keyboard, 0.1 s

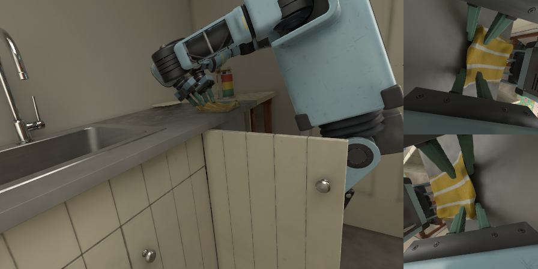R 30 127 1040, 28 85 -44, -69 50 52, 24. L -20 128 972, 58 81 -1, 69 -50 -52, 24. Base. Camera 1064, -3 26 96, 99 12 0

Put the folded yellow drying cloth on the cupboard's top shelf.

R> a2 r1 w1 L> a1 w2
